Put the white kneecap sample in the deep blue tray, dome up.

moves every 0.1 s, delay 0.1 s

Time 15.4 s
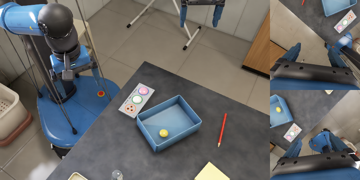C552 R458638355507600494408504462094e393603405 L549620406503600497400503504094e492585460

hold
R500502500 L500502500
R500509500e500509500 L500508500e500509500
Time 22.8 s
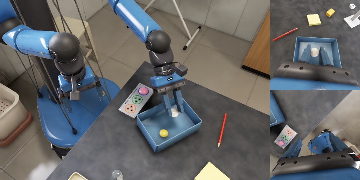C552 R458658355507600494408504462094e393623405 L530663348525572435407500464031e476609454

hold
hold
L500511500
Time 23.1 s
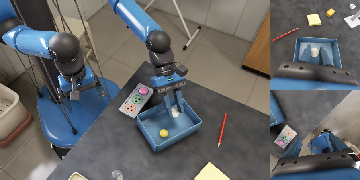C552 R458658355507600494408504462094e393623405 L531663348525572435407500464031e476609454

L500521500
L500524500
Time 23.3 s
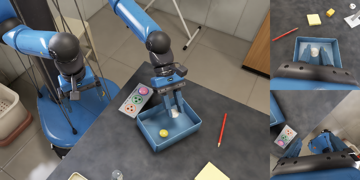C552 R458658355507600494408504462094e393623405 L531665348525572435407500464031e476609454

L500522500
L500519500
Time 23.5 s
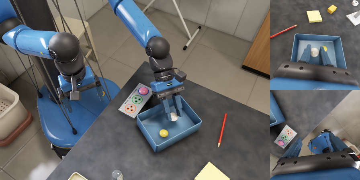C552 R458658355507600494408504462094e393623405 L531670348525572435407500464031e477608453

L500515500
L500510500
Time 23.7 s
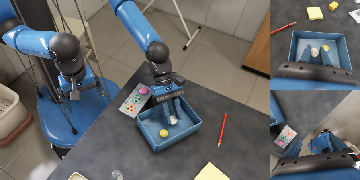C552 R458658355507600494408504462094e393623405 L531675347525572435407500464031e478607451

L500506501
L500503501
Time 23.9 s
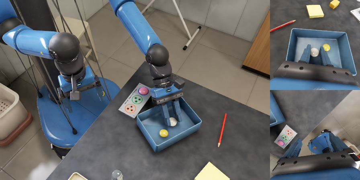C552 R458658355507600494408504462094e393623405 L531677347525572435407500464031e479606450

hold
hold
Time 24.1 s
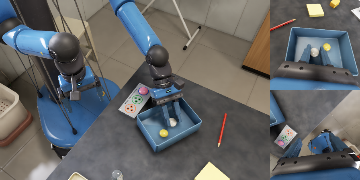C552 R458658355507600494408504462094e393623405 L531678347525572435407500464031e479606450

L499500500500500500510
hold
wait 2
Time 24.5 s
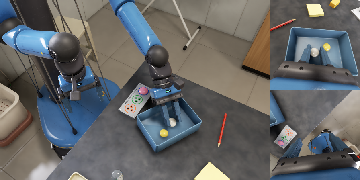C552 R458658355507600494408504462094e393623405 L531678347525572435407500464031e479606450

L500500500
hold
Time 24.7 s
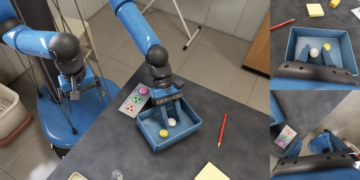C552 R458658355507600494408504462094e393623405 L531678348525572435407500464041e479606450

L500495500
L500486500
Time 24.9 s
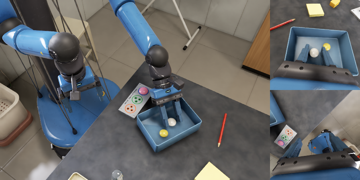C552 R458658355507600494408504462094e393623405 L531678348525572435407500464041e479606450

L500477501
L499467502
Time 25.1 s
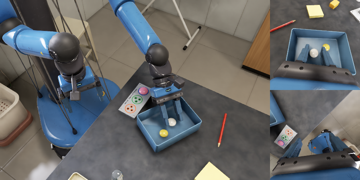C552 R458658355507600494408504462094e393623405 L531675347525572435407500464041e478607451

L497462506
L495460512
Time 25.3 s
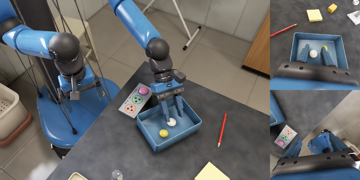C552 R458658355507600494408504462094e393623405 L530668348525572435407500464041e476609454

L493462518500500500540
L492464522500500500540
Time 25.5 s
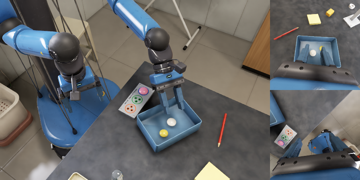C552 R458658355507600494408504462094e393623405 L530662350525572435407500464041e474612458

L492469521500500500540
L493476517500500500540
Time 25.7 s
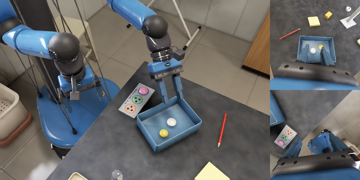C552 R458658355507600494408504462094e393623405 L528651355525572435407500464041e472614462

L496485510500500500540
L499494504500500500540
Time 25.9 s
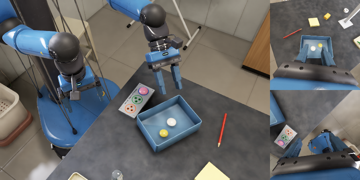C552 R458658355507600494408504462094e393623405 L526647359525572435407500464045e470616465

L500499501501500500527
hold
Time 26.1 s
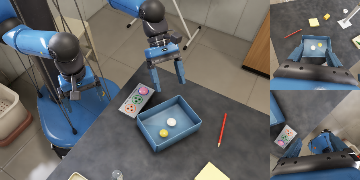C552 R458658355507600494408504462094e393623405 L526644360525572435407500464081e470616466

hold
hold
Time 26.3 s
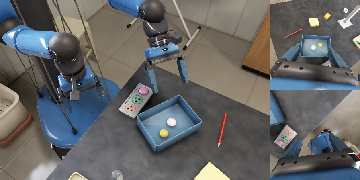C552 R458658355507600494408504462094e393623405 L526644360525572435407501464094e470616466

hold
hold
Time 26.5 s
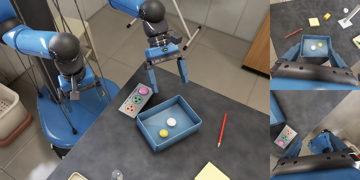C552 R458658355507600494408504462094e393623405 L526644360525572436407500464094e470616466

hold
hold
